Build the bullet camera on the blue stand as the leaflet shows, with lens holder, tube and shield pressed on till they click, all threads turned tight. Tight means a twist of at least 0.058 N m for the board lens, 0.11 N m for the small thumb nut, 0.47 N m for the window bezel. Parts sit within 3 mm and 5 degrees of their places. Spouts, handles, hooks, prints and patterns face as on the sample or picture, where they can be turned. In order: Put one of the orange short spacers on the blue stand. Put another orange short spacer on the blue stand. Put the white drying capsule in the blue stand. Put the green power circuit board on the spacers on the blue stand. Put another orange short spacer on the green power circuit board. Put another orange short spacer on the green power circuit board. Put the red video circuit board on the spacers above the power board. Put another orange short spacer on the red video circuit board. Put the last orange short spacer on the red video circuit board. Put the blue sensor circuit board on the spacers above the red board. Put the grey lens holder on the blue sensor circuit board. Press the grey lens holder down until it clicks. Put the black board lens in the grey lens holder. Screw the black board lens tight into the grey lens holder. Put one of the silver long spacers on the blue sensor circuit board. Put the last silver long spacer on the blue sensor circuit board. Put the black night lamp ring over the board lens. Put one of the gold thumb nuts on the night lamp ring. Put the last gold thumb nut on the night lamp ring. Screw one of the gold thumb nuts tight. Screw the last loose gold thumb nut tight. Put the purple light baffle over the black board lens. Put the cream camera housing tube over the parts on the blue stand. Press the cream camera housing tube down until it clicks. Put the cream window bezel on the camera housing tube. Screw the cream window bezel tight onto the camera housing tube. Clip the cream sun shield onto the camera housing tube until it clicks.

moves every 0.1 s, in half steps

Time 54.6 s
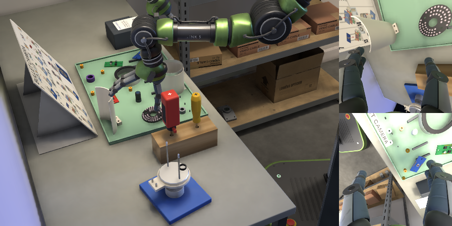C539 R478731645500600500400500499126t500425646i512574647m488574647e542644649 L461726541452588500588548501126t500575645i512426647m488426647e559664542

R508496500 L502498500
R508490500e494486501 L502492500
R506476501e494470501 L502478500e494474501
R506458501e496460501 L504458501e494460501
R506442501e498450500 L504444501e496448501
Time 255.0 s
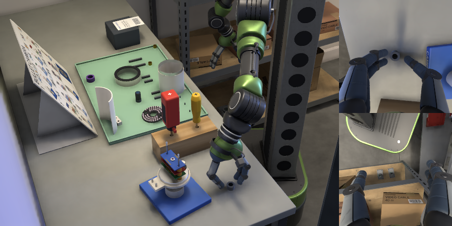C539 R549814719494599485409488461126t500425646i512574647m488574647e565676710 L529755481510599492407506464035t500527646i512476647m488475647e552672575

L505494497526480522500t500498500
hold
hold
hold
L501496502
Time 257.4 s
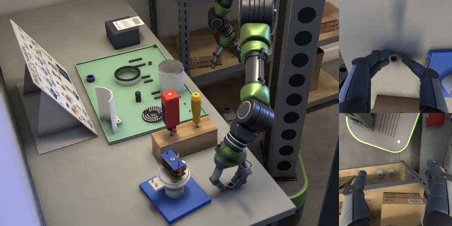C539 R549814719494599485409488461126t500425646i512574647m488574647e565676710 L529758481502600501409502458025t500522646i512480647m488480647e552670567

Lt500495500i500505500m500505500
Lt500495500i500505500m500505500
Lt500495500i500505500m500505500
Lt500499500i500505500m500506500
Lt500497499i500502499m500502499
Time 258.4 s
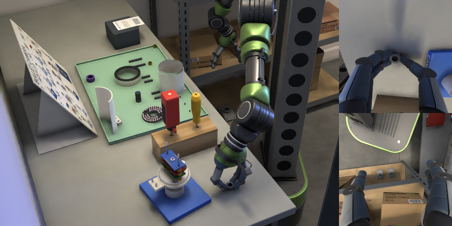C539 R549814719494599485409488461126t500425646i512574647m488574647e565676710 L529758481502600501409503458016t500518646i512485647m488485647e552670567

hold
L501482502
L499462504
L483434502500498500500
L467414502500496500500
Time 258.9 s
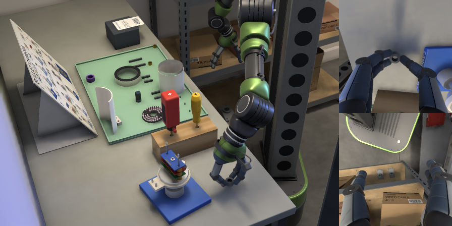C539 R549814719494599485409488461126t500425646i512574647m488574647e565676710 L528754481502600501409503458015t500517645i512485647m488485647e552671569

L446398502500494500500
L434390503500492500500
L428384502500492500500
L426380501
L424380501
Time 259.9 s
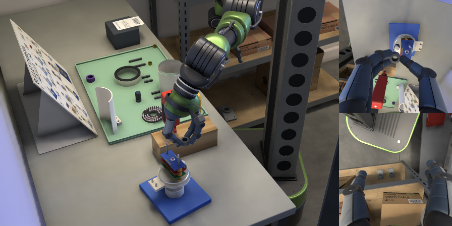C539 R549814719494599485409488461126t500425646i512574647m488574647e565676710 L496711478502600502413503451015t500517645i512485647m488485647e542668566

L433510478
L463530489
L488530497
hold
L503504503498500500500
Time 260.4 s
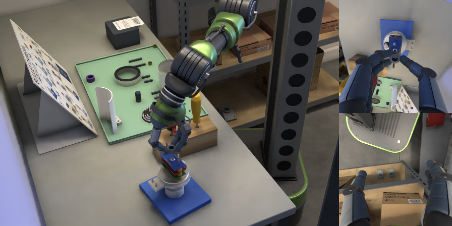C539 R549814719494599485409488461126t500425646i512574647m488574647e565676710 L489716475502600502414503449015t500517645i512485647m488485647e538666562

L503500503
hold
hold
hold
hold
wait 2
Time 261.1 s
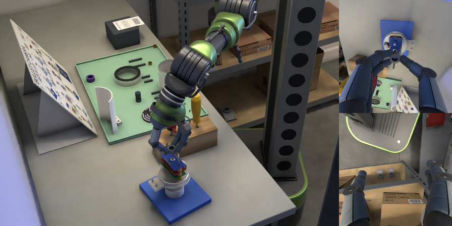C539 R549814719494599485409488461126t500425646i512574647m488574647e565676710 L489716475503600502414503449015t500517645i512485647m488485647e538666562

hold
L503496503
hold
hold
L503498503
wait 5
L501510502
L502522500
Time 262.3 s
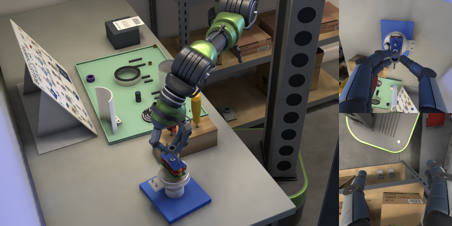C539 R549814719494599485409488461126t500425646i512574647m488574647e565676710 L489717476503600502414503449015t500517645i512485647m488485647e538666562

L502532500500500498500
L502532500i500505498m500505498
L502526500
L502518500t500496499i500504499m500504499
Lt500499500i500501500m500501500
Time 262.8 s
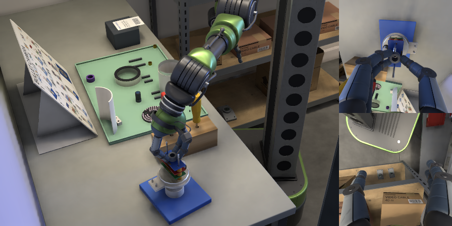C539 R549814719494599485409488461126t500425646i512574647m488574647e565676710 L489723475504600502414504449016t500518646i512485647m488485647e538666562

Lt500501500i500499500m500499500
Lt500502500i500498500m500498500
Lt500503500i500496500m500496500
Lt500504500i500495500m500495500
Li500495500m500495500
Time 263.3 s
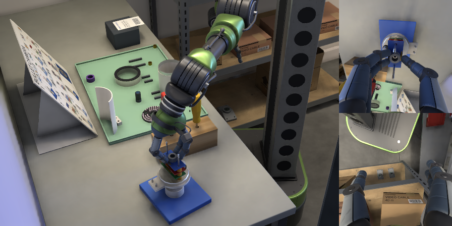C539 R549814719494599485409488461126t500425646i512574647m488574647e565676710 L489723475504600502414504449024t500522646i512481647m488480647e538666562

hold
hold
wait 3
L501484502
L498472500
L487472493499500504500
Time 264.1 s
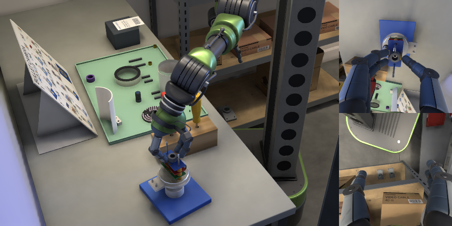C539 R549814719494599485409488461126t500425646i512574647m488574647e565676710 L489721475504600502414504449028t500523646i512478647m488478647e538666562

L476482488497500505500
L474498488496500507500
L481508492
L491514496
L498518500
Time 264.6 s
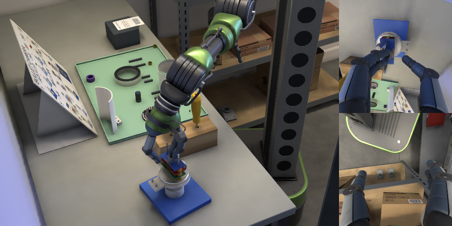C539 R549814719494599485409488461126t500425646i512574647m488574647e565676710 L485720473500600500414500449029t500523646i512477647m488477647e537664560

L500526502m500502500
L500530502
Li500502500m500502500
Lm500502500
L498528500
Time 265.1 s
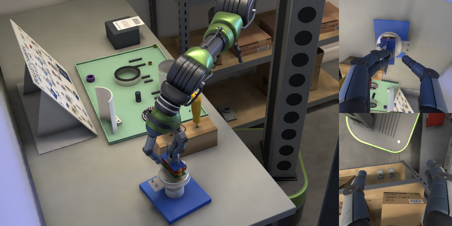C539 R549814720494599484409488461126t500425646i512574647m488574647e565676710 L485721473501600500414501449028t500523646i512478646m488478646e536664559

Lm500502501
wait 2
L498518500
L498510500i500501502m500503502
L498502500
L498496500
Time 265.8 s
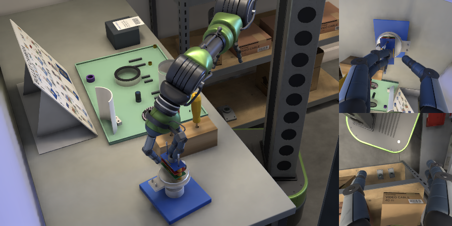C539 R549814719494599485409488461126t500425646i512574647m488574647e565676710 L485720473501600500414501449029t500523646i512477647m488477647e536664559

hold
L500498502
hold
hold
Li500501499m500503499
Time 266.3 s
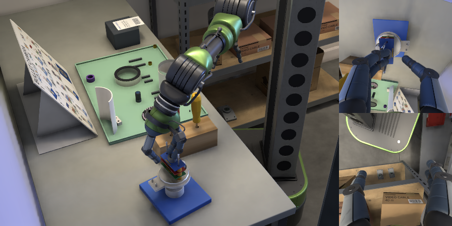C539 R549814719494599485409488461126t500425646i512574647m488574647e565676710 L485720473500600500414500449027t500523646i512479648m488479648e536664560

Li500500499m500502499
L501486502i500499499
L501464502m500501499
L499444506500504500500
L495438511500510500500m500499500
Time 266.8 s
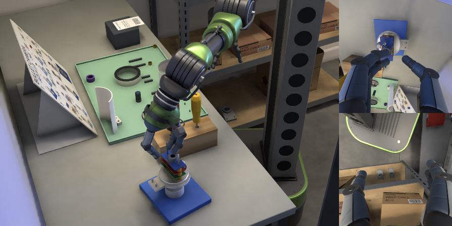C539 R549814719494599485409489461126t500425646i512574647m488574647e565676710 L484715473500600500413500450027t500523646i512478646m488480646e536664560

L485444529500520500500m500498500
L469452552500532500500
L453460577500542500500t500501499i500499500m500498500
L442466597500548500500
L437472613500550500500t500501500
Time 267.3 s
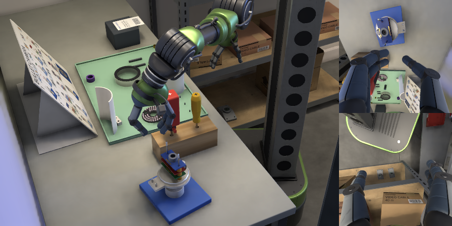C539 R549814719494599485409488461126t500425646i512574647m488574647e565676710 L476706485500600500404500473029t500524645i512477646m488478647e535666564

L434478622502550499500
L435488629502550499500
L437496631502550499500
L440504634500550500500
L446512633500550500500
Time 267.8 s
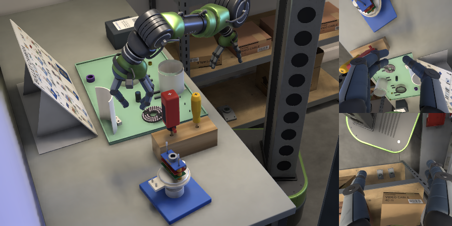C539 R549814719494599485409489461126t500425646i512574647m488574647e565676710 L463705511501600499400501508030t500524646i512477647m488478647e533669573

L451520632502550500500
L457526632502550500500
L462534629502550500500
L468540626500550500500
L474546621500550500500
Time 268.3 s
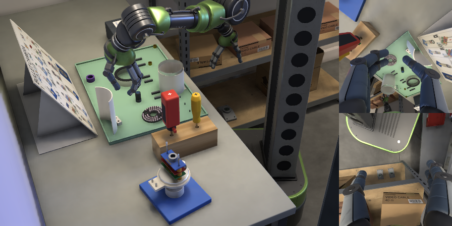C539 R549814719494599485409488461126t500425646i512574647m488574647e565676710 L454711537502600499409502542030t500524646i512477647m488478647e534672583

L480550619500550498500
L487556616500550498500
L494560612500550500500
L500562607500550500500
L507564602502550500500
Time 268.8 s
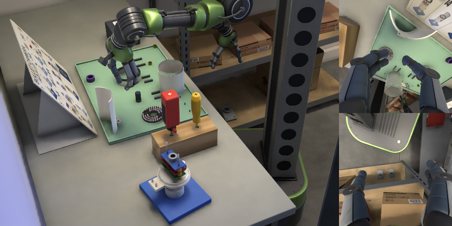C539 R549814719494599485409488461126t500425646i512574647m488574647e565676710 L452723560502600498429503571030t500524646i512477647m488478647e537674591

L513566595502550500500
L518568590500550500500
L521570585500550500500
L525570580500550500500
L527566570500548500500
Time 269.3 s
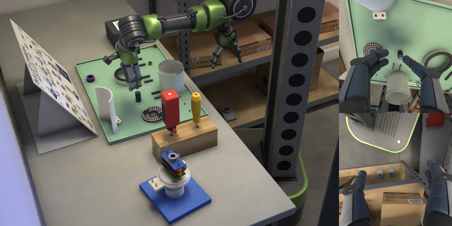C539 R549814719494599485409488461126t500425646i512574647m488574647e565676710 L455737577502600497458503591030t500524646i512477647m488478647e541675596

L526556555500544500500
L522542538502534500500
hold
hold
hold
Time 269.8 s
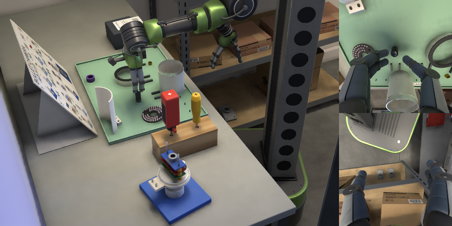C539 R549814719494599485409488461126t500425646i512574647m488574647e565676710 L458744583501600497475503597030t500524646i512477647m488478647e542675597

hold
hold
hold
hold
L502500499
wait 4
L502498500
hold
hold
L502512500
L504526501
L504532501498502500500
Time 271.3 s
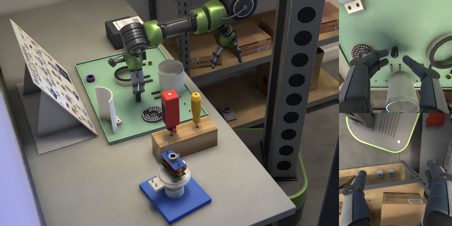C539 R549814719494599485409488461126t500425646i512574647m488574647e565676710 L458746583501600498475503597030t500524646i512477647m488478647e542675597

L504530501
L502524500
L502522500
hold
hold
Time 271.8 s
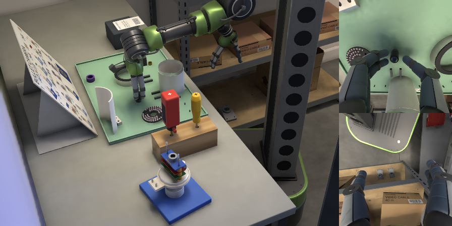C539 R549814719494599485409488461126t500425646i512574647m488574647e565676710 L458751583501600497476503597030t500524646i512477647m488478647e541675597

hold
hold
Lt500494500i500505500m500505500
hold
Lt500494500i500505500m500505500
Lt500494500i500505500m500505500
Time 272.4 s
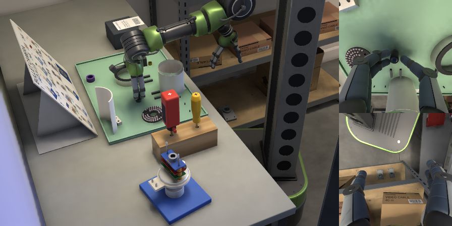C539 R549814719494599485409488461126t500425646i512574647m488574647e565676710 L458752583501600497476503597020t500519646i512482647m488482647e541675597

Lt500494500i500505500m500505500
Lt500494500i500505500m500505500
Lt500494500i500505500m500505500
Lt500498499i500501499m500501499
Lt500495497i500503498m500504498
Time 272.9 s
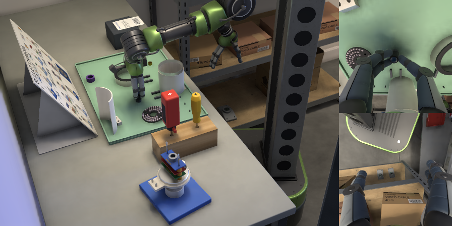C539 R549814719494599485409488461126t500425646i512574647m488574647e565676710 L458751583501600497476503597011t500514647i512485647m488486647e541675597

hold
Lt500494498i500505499
hold
hold
L503482497500498500500
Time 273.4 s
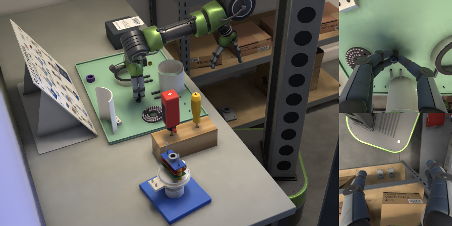C539 R549814719494599485409488461126t500425646i512574647m488574647e565676710 L458751583501600497476503597010t500513646i512485647m488486647e541675597

L501464488500494500500
L497446460500486500500
L496436431500476500500
L492432404500466500500
L492428385500460500500
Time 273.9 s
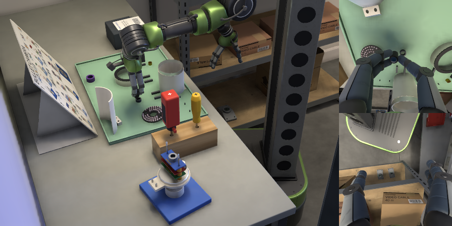C539 R549814719494599485409488461126t500425646i512574647m488574647e565676710 L457742574501600497465503594010t500513646i512485647m488486647e541675595

L494428375500456500500
L497428372500454500500
L499430370500454500500
L503430371500454500500
L508432370498454500500
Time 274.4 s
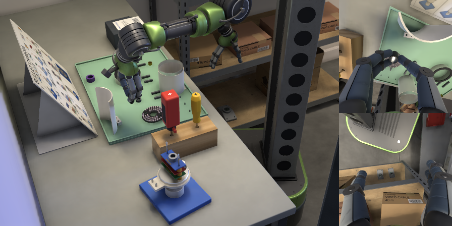C539 R549814719494599485409488461126t500425646i512574647m488574647e565676710 L456728549502600499438502578010t500513646i512485647m488486647e536673587

L512434369498452500500
L518436369498450500500
L524436370498450500500
L532438372498450500500
L540440374498450500500
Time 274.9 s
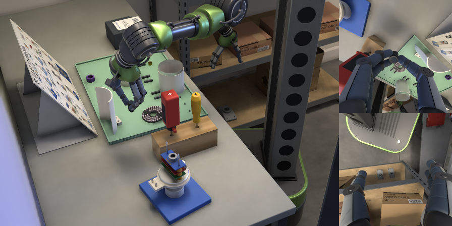C539 R549814719494599485409488461126t500425646i512574647m488574647e565676710 L460715522503600499415503553010t500513646i512485647m488486647e532669576

L548446376500450500500
L553448377500450500500
L563454379500450500500
L571458381498450500500
L582466386498450500500
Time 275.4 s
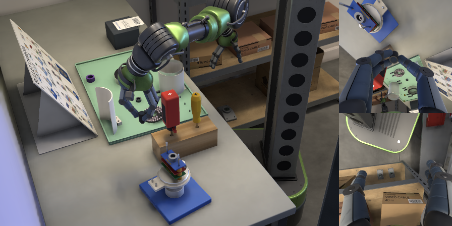C539 R549814719494599485409488461126t500425646i512574647m488574647e565676710 L470705497503600501402503520010t500513646i512485647m488486647e532665564

L590476389498452500500
L593496401498456500500
L588514414498462500500
L567534444498474500500
L540544470t500496499i500506498m500504499
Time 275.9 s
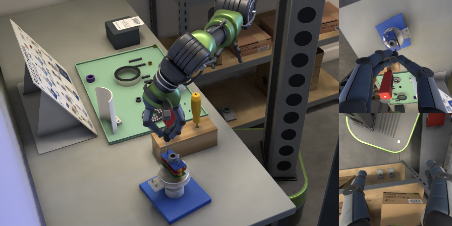C539 R549814719494599485409488461126t500425646i512574647m488574647e565676710 L487706477503600501400503491010t500513646i512485647m488486647e537662556

L516536492
L506520499
hold
hold
hold
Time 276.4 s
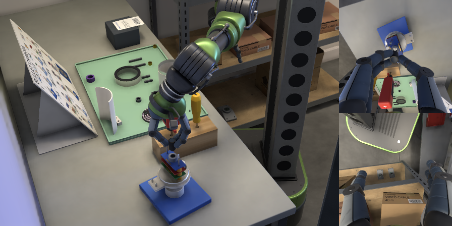C539 R549814719494599485409488461126t500425646i512574647m488574647e565676710 L489710475503600501401503488010t500514646i512486647m488486647e538663557

hold
hold
hold
L501496504
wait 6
L501510502
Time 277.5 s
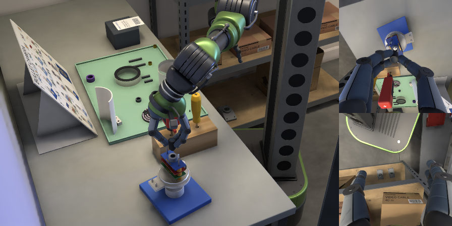C539 R549814719494599485409488461126t500425646i512574647m488574647e565676710 L489710476503600500401503488010t500514646i512486647m488486647e538663557

L503520503498500501500
L503528505
L503526505
L503522503
L501516502
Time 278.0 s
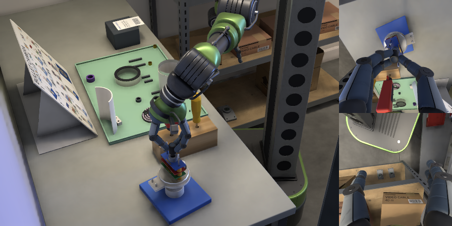C539 R549814719494599485409488461126t500425646i512574647m488574647e565676710 L489715476503600500401503488010t500514646i512486647m488486647e538663558

L501512502
L501510502
hold
hold
Lt500495498i500504498m500502500
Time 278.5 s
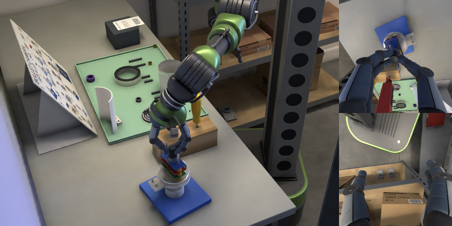C539 R549814719494599485409488461126t500425646i512574647m488574647e565676710 L489717476503600499401503488010t500514646i512486647m488487647e538663558

Lt500496498
hold
hold
L501500502500512502500
L501498502500522502500t500497499i500503499m500502499
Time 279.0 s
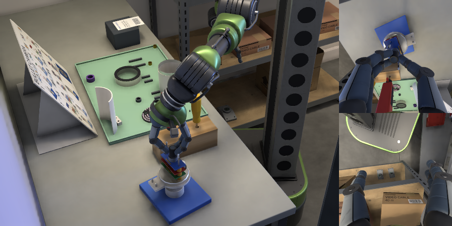C539 R549814719494599485409488461126t500425646i512574647m488574647e565676710 L489717476503600500401503489010t500513646i512486646m488486647e538663558

Lt500499500i500501500m500501500
L501498502500512500500t500501500i500499500m500499500
Lt500502500i500498500m500497500
Lt500503500i500497500m500496500
Lt500504500i500495500m500495500
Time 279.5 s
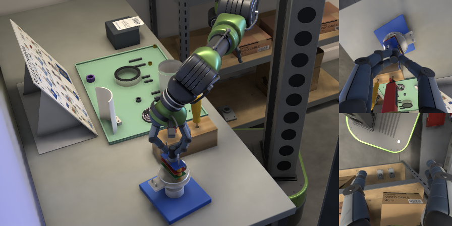C539 R549814719494599485409488461126t500425646i512574647m488574647e565676710 L489717476502600499400502498014t500516646i512484647m488484647e538663557

Lt500505500i500495500m500495500
Li500498500m500497500
hold
hold
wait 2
L502498500500478500500
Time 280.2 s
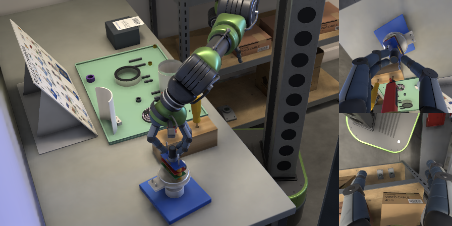C539 R549814719494599485409488461126t500425646i512574647m488574647e565676710 L489717476502600499400502498023t500520646i512480647m488480647e538663557

L504498501500454500500
L504498501500430500500
L504496501500418500500
L502496500500412500500
L502496500500412500500
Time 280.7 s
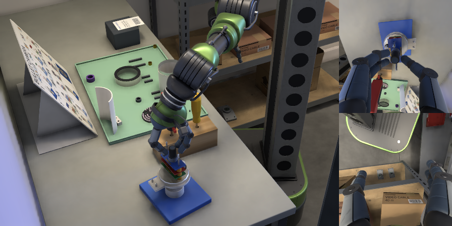C539 R549814719494599485409488461126t500425646i512574647m488574647e565676710 L489717476503600501410503456023t500520646i512480647m488480647e538666562

L500496500500418502500
L500496500500428502500
L500498500500450502500
hold
hold
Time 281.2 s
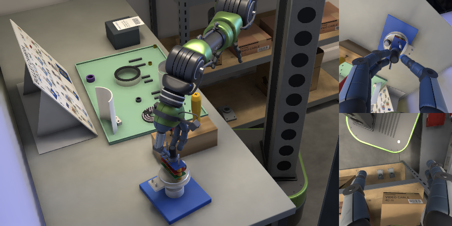C539 R549814719494599485409488461126t500425646i512574647m488574647e565676710 L489717475501600503438503421023t500520646i512480647m488480647e538667565

L503496503
hold
hold
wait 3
L501498502t500494500i500505500m500506500
L501500502500508500500
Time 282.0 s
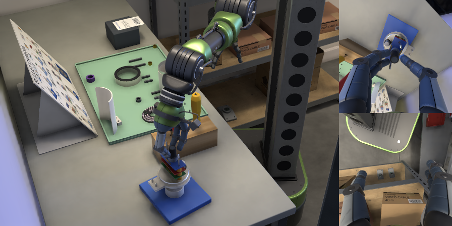C539 R549814719494599485409488461126t500425646i512574647m488574647e565676710 L489717475501600502439503421019t500518646i512482647m488482647e538667565

L499500504500548498500t500494500i500505500m500506500
L499498504500594498500t500496500i500505500m500506500
L501498504500632500500t500498499i500501500m500502499
L501498504500646502500t500497499i500502499m500502499
L501498504499616504500t500499499i500500499m500500499
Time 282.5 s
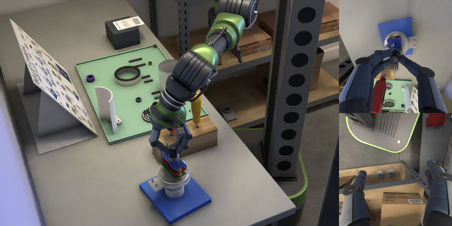C539 R549814719494599485409488461126t500425646i512574647m488574647e565676710 L489718476504600501402505479012t500515646i512485647m488487647e538664560

Lt500501500i500499500m500498500
L500496500500490502500t500503500i500498500m500497500
L500496498500420500500t500504500i500496500m500496500
L502496499500374500500t500505500i500495500m500495500
L504494501500358502500t500497500i500503500m500503500
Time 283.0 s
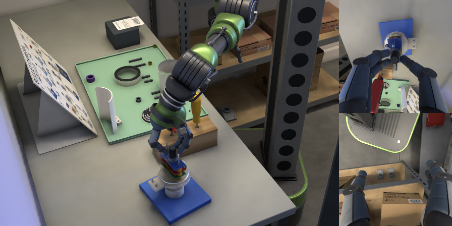C539 R549814719494599485409488461126t500425646i512574647m488574647e565676710 L489718476504600503411505454021t500519646i512481647m488482647e538665560

L502494500497384503500t500494500i500505500m500505500
L500496500497428503500t500494500
L498498500498502501500t500496500i500506500m500504500
L498498501500570500500t500497498i500502499m500502499
L499498504500620500500i500502499
